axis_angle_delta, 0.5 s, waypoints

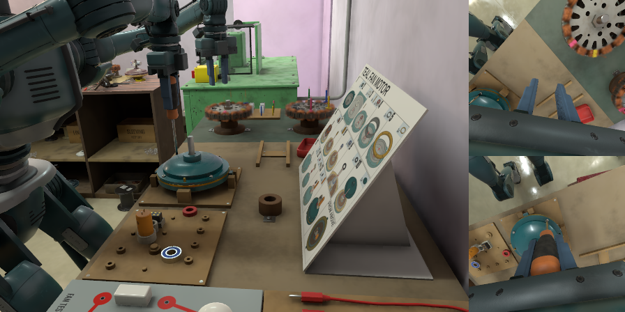R 333 106 187, -1 0 -100, 12 99 -1, 29. L 405 343 195, 0 0 -100, 82 57 0, 30. Base. Camera 616 -746 386, -15 92 -36, 99 14 -5

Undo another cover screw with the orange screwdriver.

right position: 0.0 0.1 0.3; rotation: 0.01 0.01 1.00 51.0; gripper: 0.1
left position: 0.1 0.1 0.1
base: 0.0 0.0 0.0
